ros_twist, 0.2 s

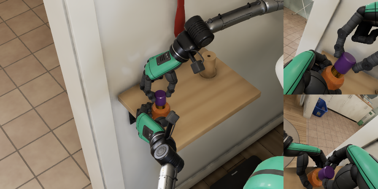R 502 -35 113, -1 4 -100, 75 66 2, 26, tips 14 23 125, 25 64 126, 6 64 125, -10 43 56, -22 42 51. L 505 -38 39, 19 -89 -41, -98 -20 -3, 47, tips 15 -11 124, 21 -72 125, 4 -74 126, -12 -73 121, -27 -82 109. Camera -20 659 1083, 43 -51 -74, -80 -59 -6

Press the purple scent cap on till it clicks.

right_twist: {linear: {x: 0.001, y: 0.003, z: 0.009}, angular: {x: 0.00, y: 0.00, z: 0.00}}
right_gripper: {position: 0.028}
right_thumb: {thumb_x: 0.003, thumb_y: -0.012, thumb_z: 0.001}
right_index: {index_x: 0.000, index_y: 0.007, index_z: 0.001}
right_middle: {middle_x: -0.001, middle_y: 0.009, middle_z: 0.001}
right_ring: {ring_x: 0.000, ring_y: 0.000, ring_z: 0.000}
right_little: {little_x: 0.000, little_y: 0.000, little_z: 0.000}
left_twist: {linear: {x: 0.001, y: 0.005, z: 0.011}, angular: {x: 0.00, y: 0.00, z: 0.00}}
left_gripper: {position: 0.049}
left_thumb: {thumb_x: -0.003, thumb_y: 0.012, thumb_z: 0.000}
left_index: {index_x: 0.001, index_y: -0.014, index_z: 0.001}
left_middle: {middle_x: -0.001, middle_y: -0.008, middle_z: 0.001}
left_ring: {ring_x: 0.000, ring_y: -0.014, ring_z: 0.001}
left_little: {little_x: 0.002, little_y: -0.007, little_z: 0.000}
